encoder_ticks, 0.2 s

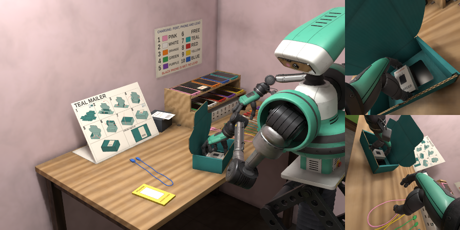R joints 23 85 -29 111 101 -42 -38, 464 -314 131, 14 1 -99, 64 77 10, 63, tips 15 8 124, 24 85 125, 7 86 125, -10 40 66, -21 39 59. L joints 34 1 -56 94 -10 -97 68, 463 -56 30, -1 1 -100, -96 -27 0, 75, tips 15 0 125, 24 -90 125, 6 -91 125, -10 -43 56, -22 -41 51. Torso joints 278. Base. Camera -426 1379 921, 58 -73 -38, -79 -62 -2
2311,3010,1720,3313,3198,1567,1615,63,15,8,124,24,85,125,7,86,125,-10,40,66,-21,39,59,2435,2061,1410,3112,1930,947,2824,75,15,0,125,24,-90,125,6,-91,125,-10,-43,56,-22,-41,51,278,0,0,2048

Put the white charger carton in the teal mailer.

2313,3004,1720,3308,3196,1563,1614,62,15,8,124,24,85,126,7,86,125,-10,40,66,-21,39,59,2432,2060,1408,3100,1928,958,2827,60,16,-18,126,23,-77,125,5,-84,125,-11,-42,56,-21,-41,52,278,0,0,2048
